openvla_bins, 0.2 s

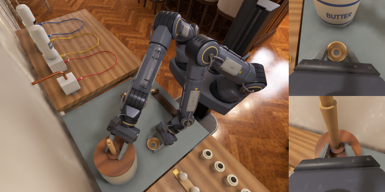R -115 215 626, -39 91 13, -87 -41 26, 47. L 46 245 839, -64 66 39, -45 -74 51, 63. Base. Camera 858, 2 -57 -82

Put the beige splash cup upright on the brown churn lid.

128 129 129 128 128 128 168 128 128 128 128 128 128 123 128 128 128
